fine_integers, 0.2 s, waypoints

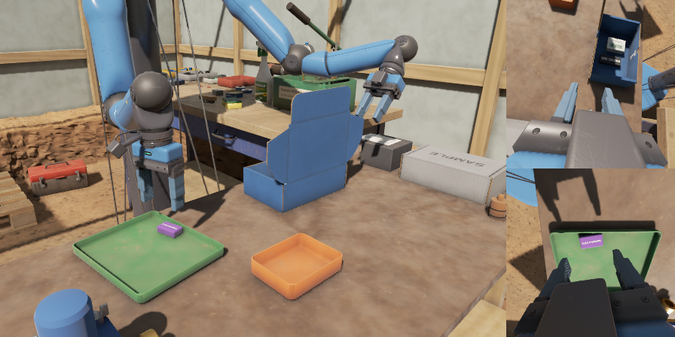R 448 -344 89, 1 0 -100, 98 19 0, 74. L 622 222 193, -7 -66 -75, -99 13 -2, 44. Base. Camera 1081 -767 440, -62 70 -36, 75 66 0
44833,-34427,8897,19998,24135,-7,7441,62166,22207,19260,16645,-19067,6612,4372,0,0,0

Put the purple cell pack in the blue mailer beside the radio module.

44894,-33870,5665,20369,23938,9,7141,62155,22210,19271,16645,-19068,6613,4372,2,5,4
